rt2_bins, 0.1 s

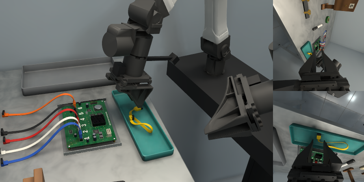R 389 -215 36, 24 1 -97, -6 100 -1, 33. L 373 73 149, 73 -48 -48, 55 -1 84, 19. Camera 705 410 548, -37 -74 -56, -90 43 3

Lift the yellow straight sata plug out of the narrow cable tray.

0 130 128 125 128 127 130 141 128 128 128 128 128 128 192
